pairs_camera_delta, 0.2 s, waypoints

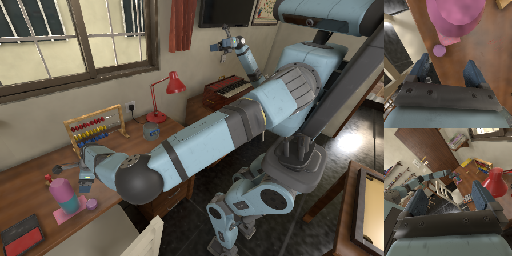R 147 -469 976, -81 34 -47, -54 -13 83, 94. L -454 230 731, -41 80 45, -35 -59 73, 74. Camera 813, 10 -80 -59

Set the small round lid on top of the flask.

R: position x=+0 y=+0 z=+0 | L: position x=-3 y=+28 z=+10 rotation rx=+0.2 ry=-5.9 rz=-4.6
